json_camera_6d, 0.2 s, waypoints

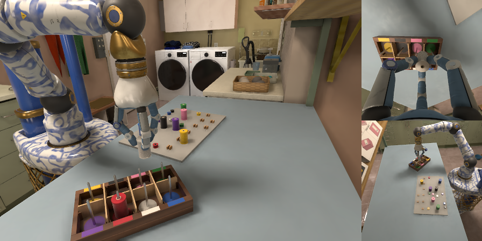R -88 45 459, 5 91 41, 99 0 -12, 22, tips 0 -18 146, 17 10 146, -16 10 147. Base. Camera 365, -5 -92 -39
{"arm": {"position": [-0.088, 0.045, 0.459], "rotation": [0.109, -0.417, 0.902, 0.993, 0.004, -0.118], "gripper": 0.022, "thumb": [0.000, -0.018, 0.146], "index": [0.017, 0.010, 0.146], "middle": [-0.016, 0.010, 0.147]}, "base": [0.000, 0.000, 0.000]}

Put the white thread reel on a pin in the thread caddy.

{"arm": {"position": [-0.082, 0.067, 0.417], "rotation": [0.246, -0.405, 0.880, 0.968, 0.059, -0.244], "gripper": 0.008, "thumb": [0.000, -0.003, 0.139], "index": [0.000, 0.001, 0.137], "middle": [0.003, -0.002, 0.136]}, "base": [0.000, 0.000, 0.000]}
